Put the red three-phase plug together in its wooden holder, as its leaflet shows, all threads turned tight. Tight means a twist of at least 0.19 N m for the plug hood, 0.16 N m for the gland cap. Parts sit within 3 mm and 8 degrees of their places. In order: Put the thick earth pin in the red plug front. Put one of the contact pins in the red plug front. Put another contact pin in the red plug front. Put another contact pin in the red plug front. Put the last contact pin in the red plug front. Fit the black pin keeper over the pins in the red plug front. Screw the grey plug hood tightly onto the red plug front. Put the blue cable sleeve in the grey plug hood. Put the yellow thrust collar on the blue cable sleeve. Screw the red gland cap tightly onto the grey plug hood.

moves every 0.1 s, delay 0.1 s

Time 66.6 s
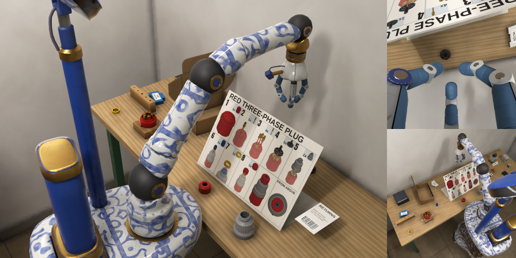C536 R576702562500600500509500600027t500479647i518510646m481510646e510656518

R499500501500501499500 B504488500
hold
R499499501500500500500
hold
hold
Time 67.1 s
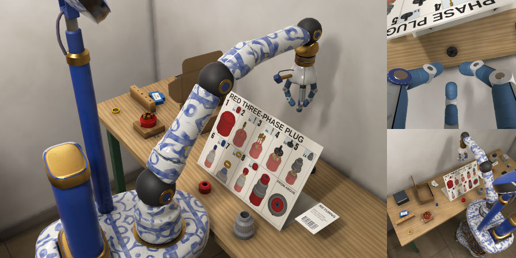C536 R580702558500600500510500600027t500479647i518510646m481510646e514656514

R505508502500504500500
R511518505500508500500
R518530509500513500500
R521538511500518500500
R513544517500521499500
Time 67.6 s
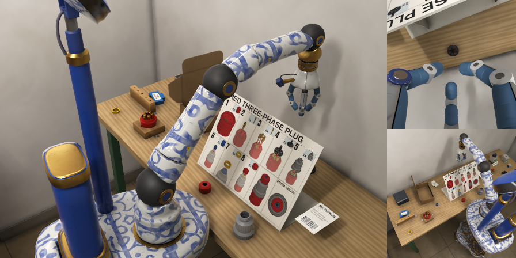C536 R585710560500600500522500598027t500479647i518510646m481510646e518660516

R505548520501522499500
R510550512501514499500
R522551501500506500500
R527549496
R525543496
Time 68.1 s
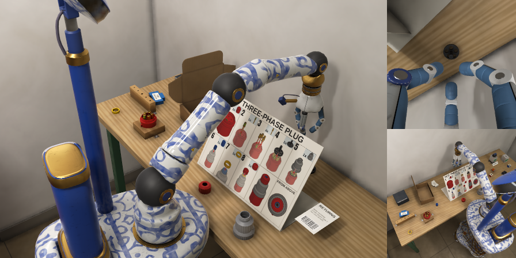C536 R593736566500600499549501587027t500479647i518510646m481511646e525671523

R519532496
R513522497
R506510498
hold
R500499500
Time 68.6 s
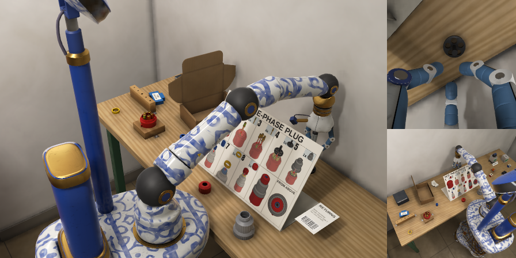C536 R602752565499600500550501587027t500479647i518510646m481511646e533681524

hold
R499501501
R498507501
R497514502
R495522503
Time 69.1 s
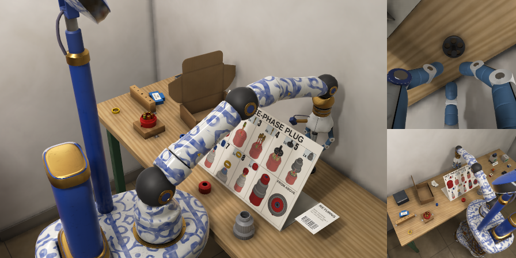C536 R602753565500600500550500587027t500479647i518510646m481511646e533681525

R495526503
R496526502
R498523501
R499517500
R500512500
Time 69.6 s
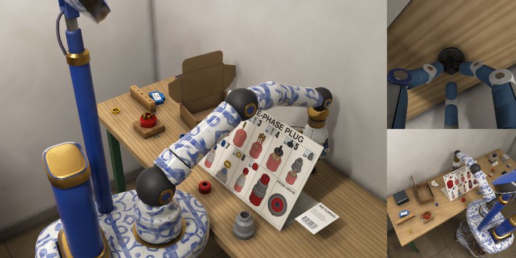C536 R600767567500600500550500587027t500479647i518510646m481511646e533684526

R500506500
hold
hold
hold
Rt500505500i496498500m504498500
hold
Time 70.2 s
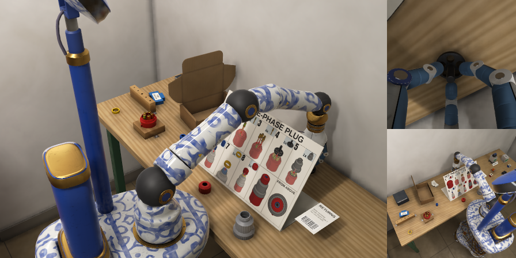C536 R600770567500600500550500587027t500479647i518510646m481510646e533685527

Rt500505500i496498500m504498500
Rt500505500i496497500m504498500
Rt500505500i496497500m504498500
Rt500505500i496497500m504498500
Rt500505500i495498500m504497500
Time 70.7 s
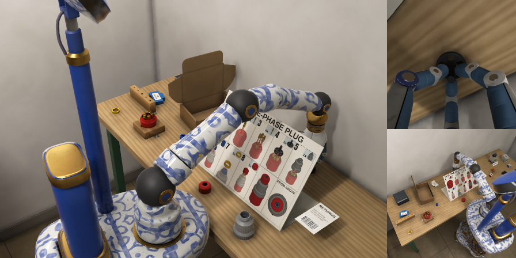C536 R600770567500600500550500587012t500487647i512507647m487507647e533685527

Rt500501500i495498500m502499500
Rt500503498i496498498m504497498
Rt500509495i489493493m512493493
Rt500515492i483490488m519490488
Rt500512494i487492491m515492491
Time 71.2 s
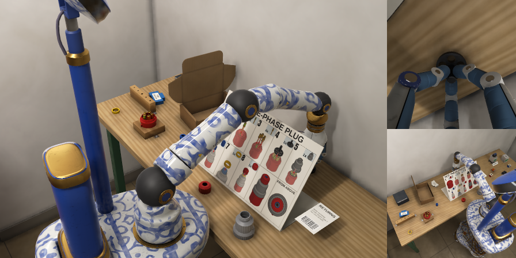C536 R600770567500600500550500587007t500489646i509505647m489506647e533685527

R500494500
R500484500
R500471500
R499459500
R494452502
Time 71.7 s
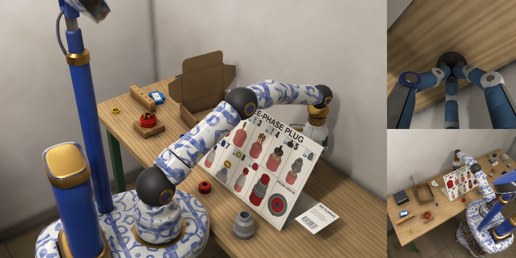C536 R600761567500600500550500587007t500490646i510505646m489506646e532682526

R486449506i486492491m515491491
R476451511500500500500t500513493i484491489m517490489
R467456515t500515492i482490488m519489487
R465458516t500515491i481490487m520488486
R468456514
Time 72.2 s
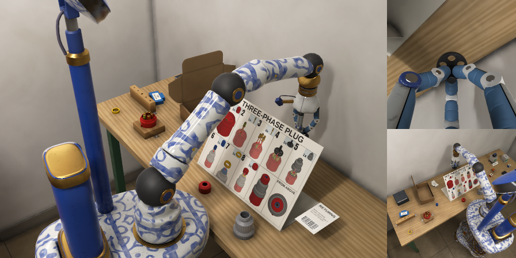C536 R588735572501600500549500587006t500490646i509505646m489506646e523670524

R473453511500499501500
R478451509500497501500
R475454510500495501500
R465461513500492500500
R459467514500491500500
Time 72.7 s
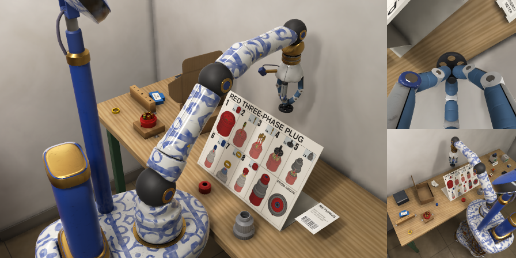C536 R572709578500600500544500590006t500490646i509505646m489506646e514661524

R461471513500492501500
R470478510499494501500
R479485507499495501500
R487491505500497501500
hold
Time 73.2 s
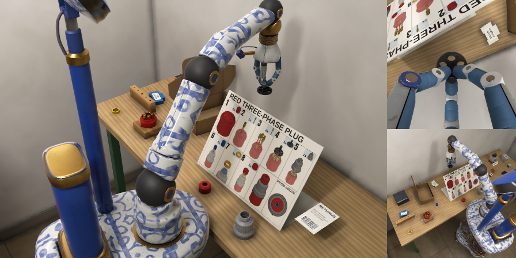C536 R555696583500600500532500595006t500490646i509505646m489506646e505656523

hold
hold
B499501500
B498505500
B495510500
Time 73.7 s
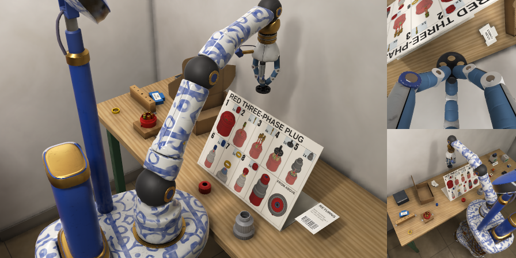C536 R554696583500600500532500595006t500490646i509505646m489506646e504656523

B492515500
B490520500
R499499500 B488525500
B485529500
B483531501
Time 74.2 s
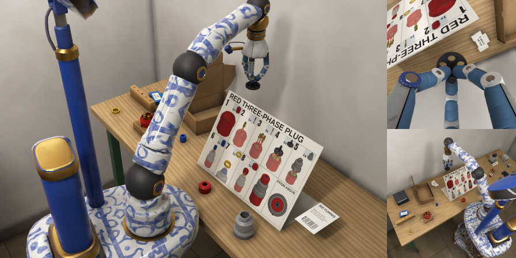C536 R545696590500600500532500595006t500490646i509505646m489506646e496656530

B482534501
B482536500
B481538500
B481539500
B480539500
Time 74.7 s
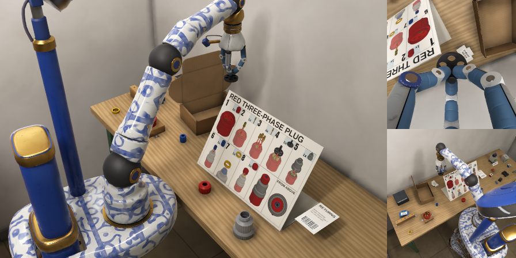C536 R526696603500600500532500595006t500490646i509505646m489506646e478656542

B481537500
B482536500
B483534500
B484531500
B486527501
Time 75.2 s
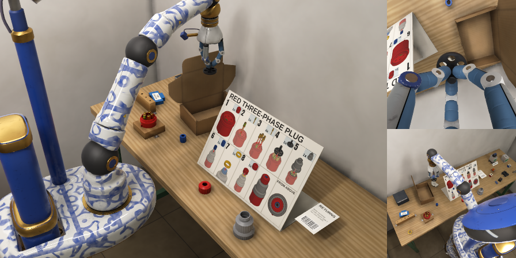C536 R508696617500600500532500595006t500490646i509505646m489506646e460656556

B488524501
B490520500
B492515500
B495509500
hold
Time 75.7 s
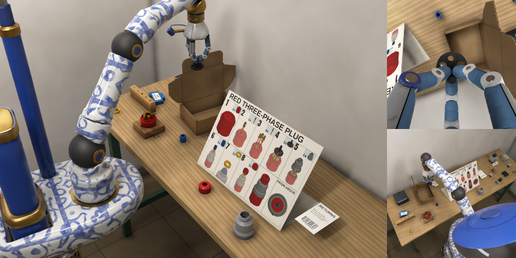C536 R497696624500600500532500595006t500490646i509505646m489506646e448656564

hold
hold
hold
hold
hold
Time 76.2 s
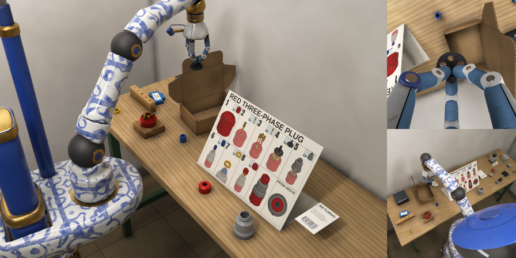C536 R497696624500600500532500595006t500490646i509505646m489506646e447656564

R492507499500498500500
R483516498500496500500t500514492i481489487m521489486
R472525496500494500500
R464533495500492500500
R459537495500490500500
